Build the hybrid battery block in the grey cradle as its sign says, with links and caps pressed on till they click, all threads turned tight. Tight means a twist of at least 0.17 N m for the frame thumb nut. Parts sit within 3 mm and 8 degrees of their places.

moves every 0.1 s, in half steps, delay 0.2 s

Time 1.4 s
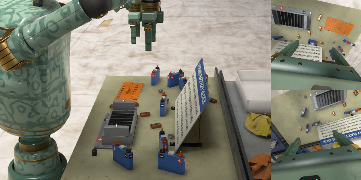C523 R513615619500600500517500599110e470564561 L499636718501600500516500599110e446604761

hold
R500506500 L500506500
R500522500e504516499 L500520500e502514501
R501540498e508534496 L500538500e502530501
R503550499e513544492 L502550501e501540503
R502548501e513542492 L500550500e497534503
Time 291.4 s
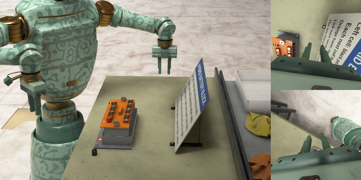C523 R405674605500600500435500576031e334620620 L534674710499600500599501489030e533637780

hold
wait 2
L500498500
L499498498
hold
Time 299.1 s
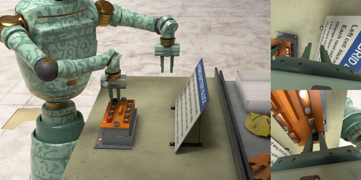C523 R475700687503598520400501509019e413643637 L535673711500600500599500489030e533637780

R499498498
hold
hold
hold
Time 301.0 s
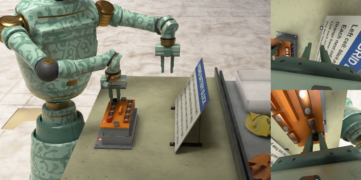C523 R475701687503598519400501509019e413643637 L536673711500600500599500489030e533637780

R500524500
R499528498
R499532498
R499538498
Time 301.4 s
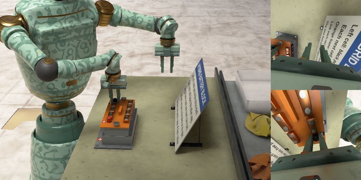C523 R475701687503598520400501509019e413643637 L535673711500600500599500489030e533637780

R499540498
R499540498
R499536498
R502502499 L503502498
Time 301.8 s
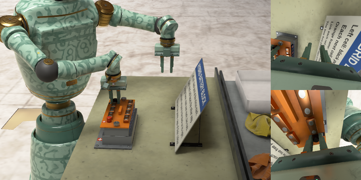C523 R475702687502598520400501510019e413644637 L535673711500600500599500489030e533637780

hold
hold
R500502500
hold
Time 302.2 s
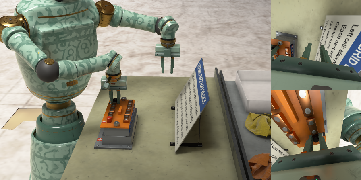C523 R475702687502598520400500509019e414643637 L536674711500600500599500489030e533637780

hold
R500500500
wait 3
R500500500500500500510
hold
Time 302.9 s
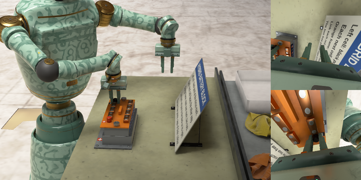C523 R475702687502598519400500509019e414643637 L536673711500600500599500489030e533637780

hold
R497494500494500499500
R497488500488500501500
R497480500481500501500
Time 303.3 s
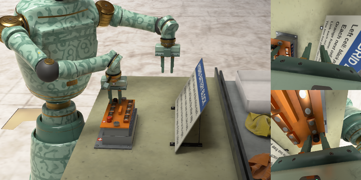C523 R475701687502598518400501509029e414643637 L536674711500600500599500489030e533637780

R499476498475500503500
R499476498478500503500
R499482498485502503500
R497490500491502501500
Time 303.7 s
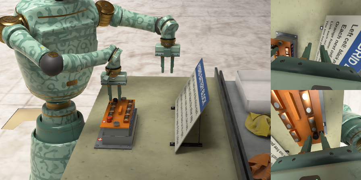C523 R475697687501600503400500509029e419635639 L536674711500600500599500489030e533637780

R498496501
hold
R500498500500500500471
hold
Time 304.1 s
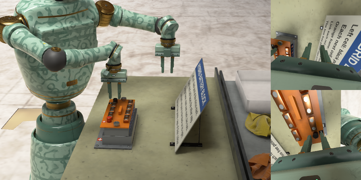C523 R475696687500600499401500510029e421633640 L536674711500600500599500489030e533637780

hold
R498500501
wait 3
R500502500
R500506500
R498508501
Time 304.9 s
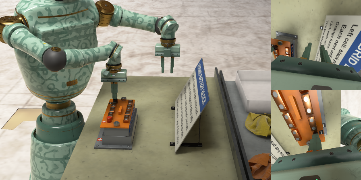C523 R475696687500600499401500510000e421633640 L536674711500600500599500489030e533637780

R498510501
R498512501
R498514501
R498518501
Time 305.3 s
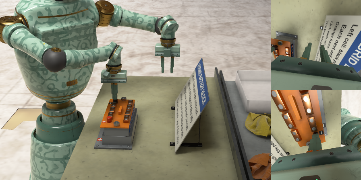C523 R475697687500600499401501510000e420634640 L536673711500600500599500489030e533637780

R498522501
R498526501
R498530501
R500534500
R500536500
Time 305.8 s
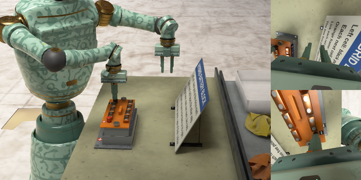C523 R475697687501600499401501510000e420634640 L535673711500600500599500489030e533637780

R498540501501500502500
R503502498500500500500
R501502502
R501502502500500500500
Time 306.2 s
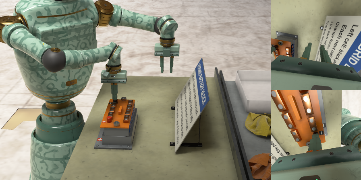C523 R475697687501600499401501510000e421634640 L535673711500600500599500489030e533637780

hold
hold
hold
R497486502
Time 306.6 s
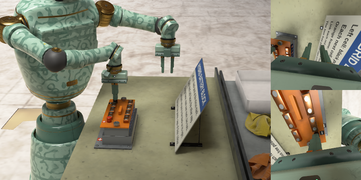C523 R475697687500600499401500510000e421634640 L536673711500600500599500489030e533637780

R497474502
R498476501
hold
hold
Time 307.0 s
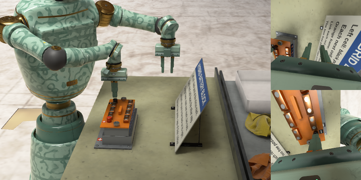C523 R475693687500600499401500510000e421631640 L536673711500600500599500489030e533637780

hold
R498500501500500500529
hold
hold
hold
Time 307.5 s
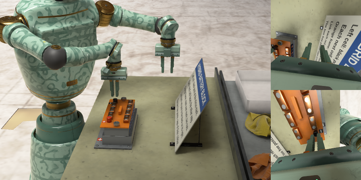C523 R475693687500600499401500510029e421631640 L536674711500600500599500489030e533637780

R500504500
R500514500
R500522500502498499500
R500524500
R500524500
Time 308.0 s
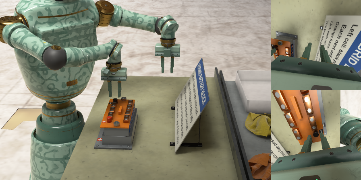C523 R475695687500600500400500510029e421633640 L536674711500600500599500489030e533637780

R498524501501500502500
R498518501
hold
hold
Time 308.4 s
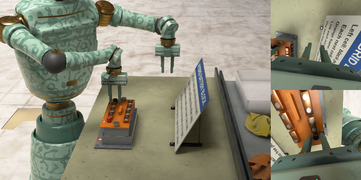C523 R475700687500600501400500509029e420637641 L536674711500600500599500489030e533637780

hold
R500500500499500498471
hold
R498500501500500500500
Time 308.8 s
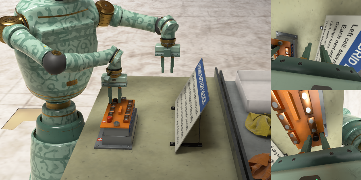C523 R475701687500600500400500509020e420637641 L536674711500600500599500489030e533637780

hold
hold
hold
R498498501
R498496501
hold
hold
R498498501
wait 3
R498498501500500500511 L498500501
hold
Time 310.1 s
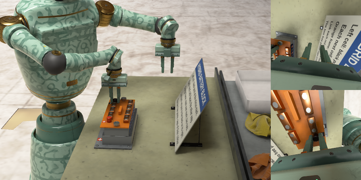C523 R475701687500600500400500509019e420637640 L536674711500600500599500489030e533637780

hold
hold
R500492500
R500470500
R496448501500500500540
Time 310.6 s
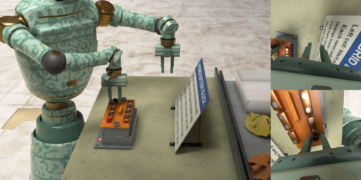C523 R475701687500600500400500509030e420636640 L536674711500600500599500489030e533637781

R483434500500500500540
R462428502500500500532
R435430502
R416436503
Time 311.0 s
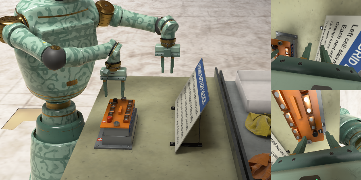C523 R473690687501600501400500509080e419627637 L536674711500600500599500489030e533637781

R412442503
R422452504500500503500
R441466503
R462480502
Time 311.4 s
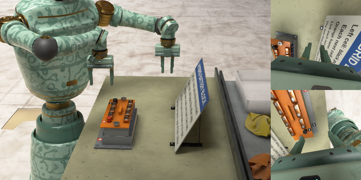C523 R456677688501600500400501509080e412616629 L536674711500600500599500489030e533637781

hold
hold
R498500501
hold
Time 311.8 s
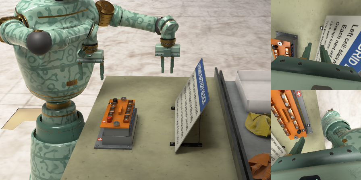C523 R450673688500600500400500509080e410613628 L536674711500600500599500489030e533637781

hold
hold
R500498500
hold
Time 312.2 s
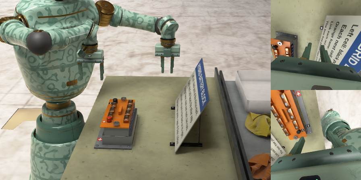C523 R450673688500600500400500509080e410613628 L536674711500600500599500489030e533637781

hold
hold
hold
hold
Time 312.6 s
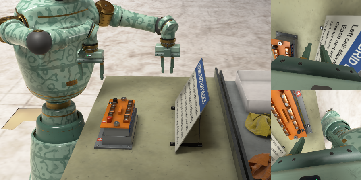C523 R450673688500600500400500509080e410613628 L536674711500600500599500489030e533637781

hold
hold
hold
hold
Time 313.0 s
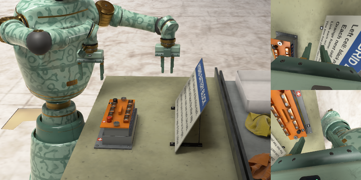C523 R450673688500600500400500509080e410613628 L536674711500600500599500489030e533637781

done
